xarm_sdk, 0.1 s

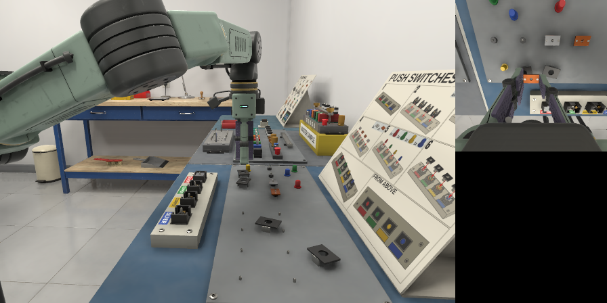R 716 112 63, 1 0 -100, -26 -96 0, 29. Base. Camera 541 -551 246, 19 95 -25, 98 -20 0
arm.set_servo_cartesian([716.3, 111.7, 63.3, -179.9, -0.8, -15.3])
arm.set_gripper_position(205)
base.move(0.0, 0.0, 0.0)

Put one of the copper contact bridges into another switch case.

arm.set_servo_cartesian([662.8, 76.5, 60.8, -180.0, 0.1, -15.4])
arm.set_gripper_position(121)
base.move(-0.1, -0.2, 0.0)
